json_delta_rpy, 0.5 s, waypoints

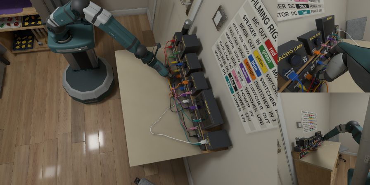R 464 661 142, -15 73 -67, 98 19 -1, 26, tips 15 19 124, 15 75 126, 6 44 74. Base. Camera 911 353 996, -37 10 -92, 17 99 4

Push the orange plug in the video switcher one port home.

{"arm": {"position": {"x": -8.9, "y": -94.1, "z": 42.9}, "rotation": {"roll": 0.1, "pitch": 0.3, "yaw": -3.9}, "grip": 0.41, "thumb": {"thumb_x": 0.1, "thumb_y": -9.4, "thumb_z": -0.1}, "index": {"index_x": -0.1, "index_y": 8.8, "index_z": -0.2}, "middle": {"middle_x": -0.2, "middle_y": 0.0, "middle_z": 0.6}}, "base": {"forward": 0.0, "left": 0.0, "turn_left": 0.1}}
